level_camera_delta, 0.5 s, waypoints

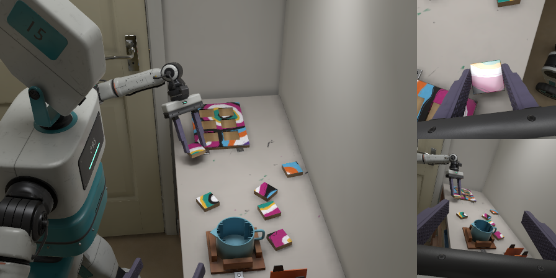R -89 882 697, 28 7 96, 94 -21 -26, 128. L -56 1130 1401, 28 84 -46, -85 -1 -52, 53. Base. Camera 1192, -1 62 79, 100 1 0

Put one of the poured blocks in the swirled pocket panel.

R500500500 L513488586501458500490 B500500500
